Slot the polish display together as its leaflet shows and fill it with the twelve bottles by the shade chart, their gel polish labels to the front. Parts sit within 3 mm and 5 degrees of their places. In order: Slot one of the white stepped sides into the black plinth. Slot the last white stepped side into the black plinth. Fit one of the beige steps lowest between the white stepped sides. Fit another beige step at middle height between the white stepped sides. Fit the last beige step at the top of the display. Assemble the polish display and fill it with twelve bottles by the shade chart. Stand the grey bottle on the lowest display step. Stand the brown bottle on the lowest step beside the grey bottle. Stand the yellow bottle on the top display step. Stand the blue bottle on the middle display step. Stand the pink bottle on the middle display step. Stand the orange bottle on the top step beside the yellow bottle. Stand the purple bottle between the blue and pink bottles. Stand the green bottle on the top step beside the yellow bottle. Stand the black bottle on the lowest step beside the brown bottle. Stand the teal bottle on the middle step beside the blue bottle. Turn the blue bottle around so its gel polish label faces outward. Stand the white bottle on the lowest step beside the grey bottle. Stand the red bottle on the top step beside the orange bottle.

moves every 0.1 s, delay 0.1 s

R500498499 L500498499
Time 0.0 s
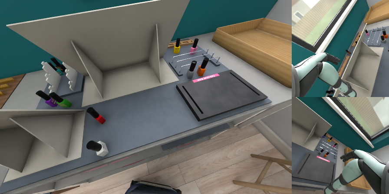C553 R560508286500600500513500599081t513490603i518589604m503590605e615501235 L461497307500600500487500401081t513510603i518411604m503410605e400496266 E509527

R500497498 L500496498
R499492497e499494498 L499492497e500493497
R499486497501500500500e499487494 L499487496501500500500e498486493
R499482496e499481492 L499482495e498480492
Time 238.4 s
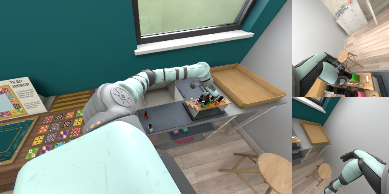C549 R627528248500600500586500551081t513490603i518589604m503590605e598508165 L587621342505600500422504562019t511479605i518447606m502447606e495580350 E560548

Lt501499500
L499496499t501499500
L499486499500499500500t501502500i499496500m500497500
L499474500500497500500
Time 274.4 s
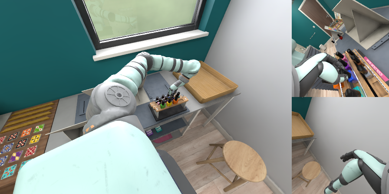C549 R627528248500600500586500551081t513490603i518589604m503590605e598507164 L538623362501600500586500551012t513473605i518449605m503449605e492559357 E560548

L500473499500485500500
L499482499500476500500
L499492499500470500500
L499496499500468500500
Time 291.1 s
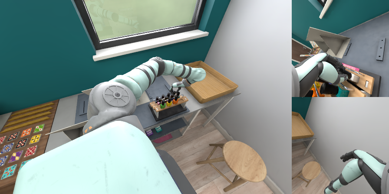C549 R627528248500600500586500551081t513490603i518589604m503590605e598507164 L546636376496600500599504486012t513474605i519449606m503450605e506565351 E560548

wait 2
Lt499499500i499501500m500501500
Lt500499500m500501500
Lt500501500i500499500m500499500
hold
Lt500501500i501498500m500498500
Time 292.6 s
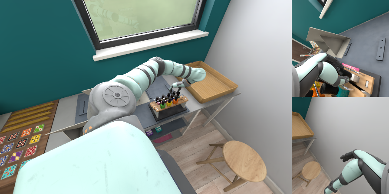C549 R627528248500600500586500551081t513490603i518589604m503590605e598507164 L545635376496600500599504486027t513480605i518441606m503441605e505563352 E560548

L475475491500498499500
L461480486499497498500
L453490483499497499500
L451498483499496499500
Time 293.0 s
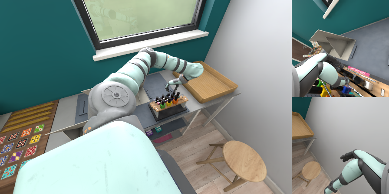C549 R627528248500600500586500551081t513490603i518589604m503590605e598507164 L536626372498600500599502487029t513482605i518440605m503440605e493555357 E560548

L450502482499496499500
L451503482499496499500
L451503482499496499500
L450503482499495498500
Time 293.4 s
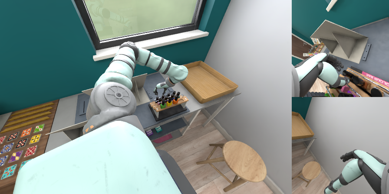C549 R627528248500600500586500551081t513490603i518589604m503590605e599507165 L513627364501600500600499493030t512482605i518440605m503439605e469549360 E560548

L450504482499495498500
L451504481499496498500
L451503480499496498500
L451503481500495498500
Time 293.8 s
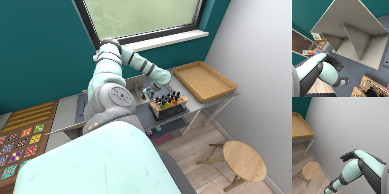C549 R627528248500600500586500551081t513490603i518589604m503590605e599507165 L491629356505600500600495500030t512482605i518440605m503439605e452542356 E560548

L452503480500495498500
L452503479499495499500
L452503479499496499500
L452503480500496498500
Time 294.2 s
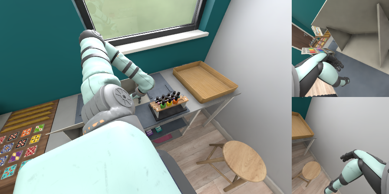C549 R627528248500600500586500551081t513490603i518589604m503590605e599507165 L473631348508600500600492506030t512482605i518440605m503439605e443534351 E560548

L453502479500496498500
L453502479500496498500
L452503479500496498500
L452503479500497499500e492486488
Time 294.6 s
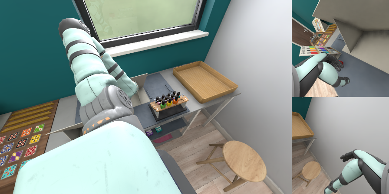C549 R627528248500600500586500551081t513490603i518589604m503590605e599507165 L450634338512599501598488513030t512482605i518440605m503439605e436522343 E560548

L453504479500497499500
L459506481500497499500
L468508486500498499500
L479508491500499500500
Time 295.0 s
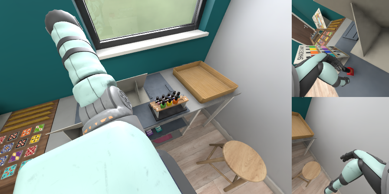C549 R627528248500600500586500551081t513490603i518589604m503590605e599507165 L432636330513599502598486517030t512482605i518440605m503439605e434519341 E560548

L490504495
L497500498
hold
hold
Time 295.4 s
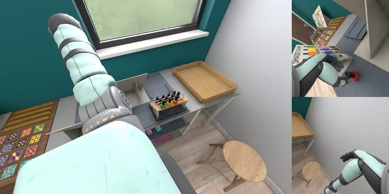C549 R627528248500600500586500551081t513490603i518589604m503590605e599507165 L427639328514599502597486518030t512482605i518440605m503439605e434521342 E560548

L499509498
L498519498
L498519498501500500500
L499514499
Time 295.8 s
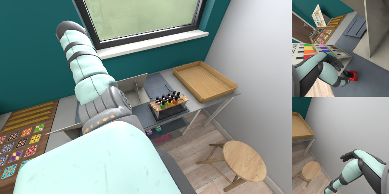C549 R627528248500600500586500551081t513490603i518589604m503590605e599507165 L426644328514599502597486518030t512482605i518440605m503439605e435527344 E560548

L499508499
hold
L500499499
L500499499
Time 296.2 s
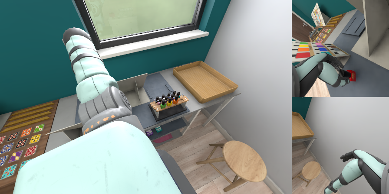C549 R627528248500600500586500551081t513490603i518589604m503590605e599507165 L426648328513599503597486518030t512482605i518440605m503439605e435532346 E560548

hold
hold
Lt501491500i500510501m500510500
hold
Li500509500
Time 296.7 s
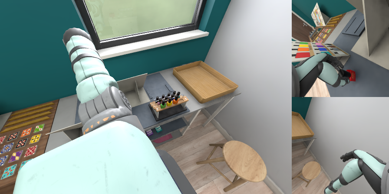C549 R627528248500600500586500551081t513490603i518589604m503590605e599507165 L426648328513599503597486518022t513478605i518444606m503444606e435532346 E560548

hold
Lt500495499i500504498m501503499
Lt501493498i499505498m501504499
Lt501490497i499506497m501506498
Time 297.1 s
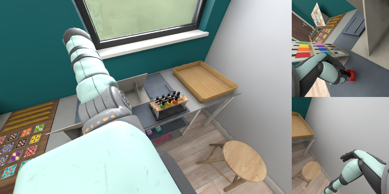C549 R627528248500600500586500551081t513490603i518589604m503590605e599507165 L426648328513599503597486518014t513475605i518449606m503449606e435532347 E560548

Lt501488496i499507497m500506498
Lt501487495i499508497m500507497
Lt501485495
hold
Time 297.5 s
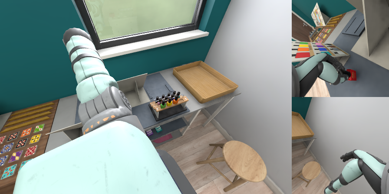C549 R627528248500600500586500551081t513490603i518589604m503590605e599507165 L426648328513599503597486518012t514474604i517449605m504450606e435532346 E560548

hold
L499495499
L499491499
L500489499
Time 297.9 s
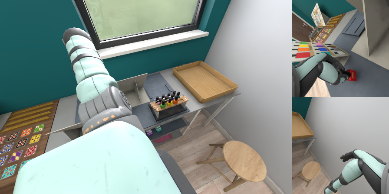C549 R627528248500600500586500551081t513490603i518589604m503590605e599507165 L426647328513599503597486518012t514474604i517449605m503450606e435531346 E560548

L500489499
L499492499
hold
L500497499
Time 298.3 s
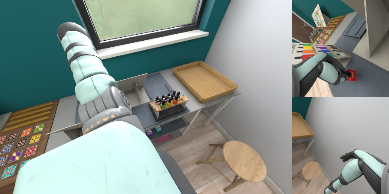C549 R627528248500600500586500551081t513490603i518589604m503590605e599507165 L426644328513599503597486518012t514474604i517449605m503450606e435527345 E560548

hold
hold
hold
L500487499500495500500
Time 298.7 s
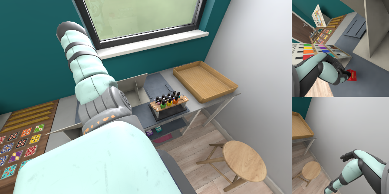C549 R627528248500600500586500551081t513490603i518589604m503590605e599507165 L426643328513599503597486518012t514474604i517449605m503450606e435527344 E560548

L502474500500488500500
L508463504500481500500
L516457507500475500500e496458470
L526460512500471500500
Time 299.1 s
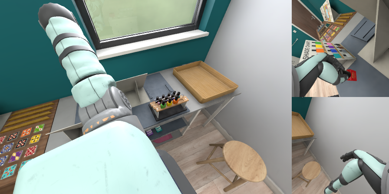C549 R627528248500600500586500551081t513490603i518589604m503590605e599507165 L429631329512599506591487539012t514474604i517449605m503450606e435516338 E560548

L533468515499469499500
L537478518499468499500
L540485520499467499500
L539489520499467499500
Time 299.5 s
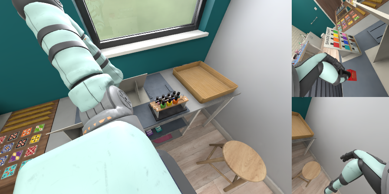C549 R627528248500600500586500551081t513490603i518589604m503590605e599507165 L444619337508599511563487576012t514474604i517449605m503450606e434506331 E560548

L538491519499467498500
L537492519499467498500
L536492518500468499500
L535492517500468499500
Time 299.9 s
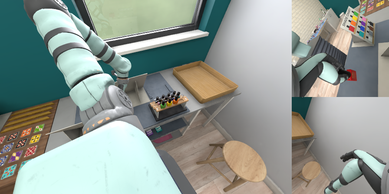C549 R627528248500600500586500551081t513490603i518589604m503590605e599507165 L460615346503599512519488597012t514474604i517449605m503450606e434510334 E560548

L535492516500467499500
L536492515500467499500
L536492514500467499500e498509505
L535492512500467499500e495510503
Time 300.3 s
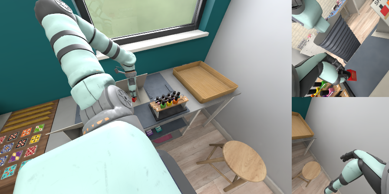C549 R627528248500600500586500551081t513490603i518589604m503590605e599507165 L477612354497599512464488592012t514474604i517449605m503450606e435514338 E560548

L535491509501467498500e497507502
L536490507501467498500
L537489505500467499500
L538489503500468499500
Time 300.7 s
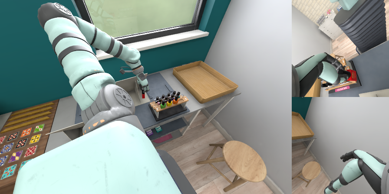C549 R627528248500600500586500551081t513490603i518589604m503590605e599507165 L493608358492599509424488564012t514474604i517449605m503450606e435516338 E560548

L539489501501468498500
L538489499501467499500
L537488498501467499500
L537488496501468499500
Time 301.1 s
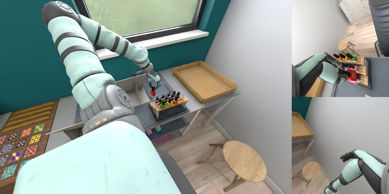C549 R627528248500600500586500551081t513490603i518589604m503590605e599507165 L509604359488599506403488520012t514474604i517449605m503450606e438515340 E560548

L538488495501470499500e517498508
L539488494501471498500
L539488494501471498500
L540487497501468498500e503580533
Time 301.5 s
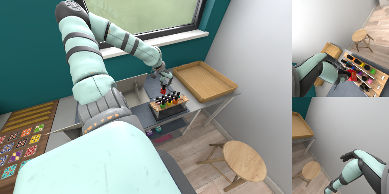C549 R627528248500600500586500551081t513490603i518589604m503590605e599507165 L524600357486599501403487481012t514474604i517449605m503450606e443516343 E560548

L543487500502466498500e523595535
L548494499502467498500
L551505496502468499500
L544519495503470499500
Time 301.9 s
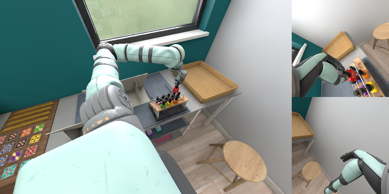C549 R627528248500600500586500551081t513490603i518589604m503590605e599507164 L543597356488599495423488437012t514474604i517449605m503450606e453549356 E560548

L529534495503473499500
L514539496502481499500
L503534497502491499500
L499522499
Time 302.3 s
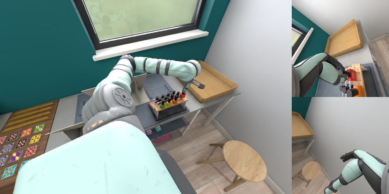C549 R627528248500600500586500551081t513490603i518589604m503590605e598507165 L553613355490599494449490415012t514474604i517449605m503450606e472566358 E560548

L499510499
L500502499500500500500
hold
hold
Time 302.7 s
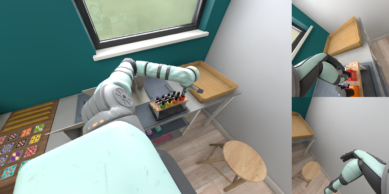C549 R627528248500600500586500551081t513490603i518589604m503590605e599507165 L554616355490599494449490414012t514474604i517449605m503450606e473568357 E560548

hold
hold
hold
hold
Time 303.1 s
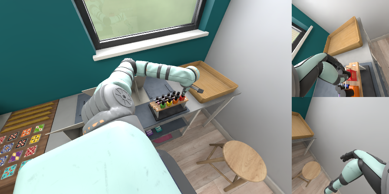C549 R627528248500600500586500551081t513490603i518589604m503590605e598507165 L554616355490599494449490414012t514474604i517449605m503450606e473568357 E560548

L499498500
hold
L499499499
hold
L499498499
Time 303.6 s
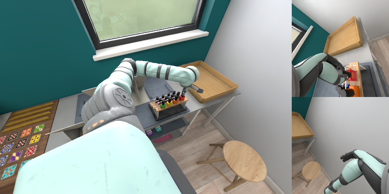C549 R627528248500600500586500551081t513490603i518589604m503590605e598507165 L554617355490599494449490414012t514474604i517449605m503450606e473568357 E560548

L499499499
L499502499502500500500
L500505499
L500506499501501500500
